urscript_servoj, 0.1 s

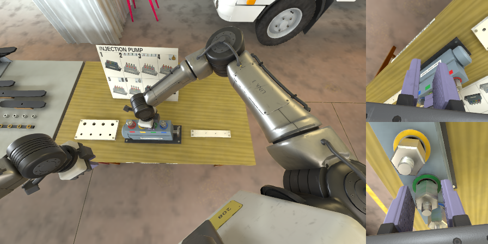R joints 90 18 -118 96 87 -62 -148, 491 -44 183, 0 1 -100, 73 -68 0, 38. L joints 102 49 -111 124 90 -76 -17, 424 204 319, 0 0 -100, 100 -2 0, 20. Torso joints 447. Base. Camera 207 -33 791, 31 -21 -93, -57 -82 0
servoj([1.5673, 0.3075, -2.0562, 1.6707, 1.5133, -1.0814, -2.5863]) # right
rq_move(151) # right
servoj([1.7889, 0.8557, -1.9395, 2.1661, 1.5732, -1.3242, -0.3039]) # left
rq_move(201) # left
set_torso([0.447])
set_base([0.000, 0.000, 0.0000])

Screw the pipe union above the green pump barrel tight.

servoj([1.5673, 0.3075, -2.0565, 1.6720, 1.5095, -1.0812, -2.5871]) # right
